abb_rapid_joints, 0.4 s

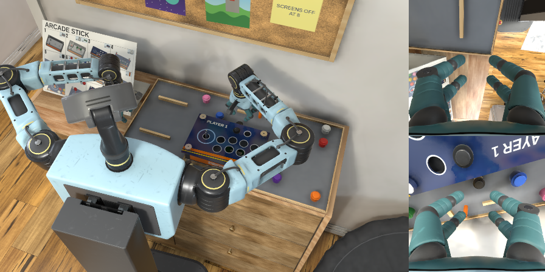R joints 88 49 -90 96 79 -83 -22, 543 -229 108, 18 -4 -98, 34 94 2, 38, tips 19 -27 131, 19 27 131, -19 27 131, -19 -27 131. L joints 103 57 -97 125 -81 89 -112, 384 178 160, 0 0 -100, -100 0 0, 34, tips 18 25 131, 19 -25 131, -19 -25 131, -19 25 131. Torso joints 804. Base. Camera -392 -354 1227, 57 17 -81, 26 -96 -1
T_ROB_R: MoveAbsJ [87.7,48.6,-89.8,95.8,78.8,-83.4,-21.9], vmax, fine, tool0;
T_ROB_R: g_MoveTo 37.6;
T_ROB_R: Set_thumb [18.7,-26.6,131.3];
T_ROB_R: Set_index [18.6,27.2,131.1];
T_ROB_R: Set_middle [-18.6,27.3,130.7];
T_ROB_R: Set_ring [-18.6,-27.0,130.9];
T_ROB_L: MoveAbsJ [103.5,56.7,-96.7,125.1,-81.4,89.4,-112.1], vmax, fine, tool0;
T_ROB_L: g_MoveTo 34.0;
T_ROB_L: Set_thumb [18.2,25.4,131.4];
T_ROB_L: Set_index [18.6,-24.9,131.3];
T_ROB_L: Set_middle [-18.6,-24.9,131.0];
T_ROB_L: Set_ring [-18.6,24.6,130.8];
Set_torso [804.5];
Set_base [0.0,0.0,0.0];

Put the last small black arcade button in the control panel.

T_ROB_R: MoveAbsJ [84.7,47.6,-92.6,94.3,73.9,-75.8,-31.6], vmax, fine, tool0;
T_ROB_R: g_MoveTo 37.9;
T_ROB_R: Set_thumb [18.7,-26.8,131.0];
T_ROB_R: Set_index [18.6,27.3,131.1];
T_ROB_R: Set_middle [-18.6,27.5,130.7];
T_ROB_R: Set_ring [-18.6,-27.3,130.7];
T_ROB_L: MoveAbsJ [103.7,56.7,-96.5,125.1,-81.2,89.6,-112.1], vmax, fine, tool0;
T_ROB_L: Set_middle [-18.6,-25.0,131.0];
T_ROB_L: Set_ring [-18.6,24.7,130.8];
Set_torso [802.8];
Set_base [0.0,-0.1,0.0];
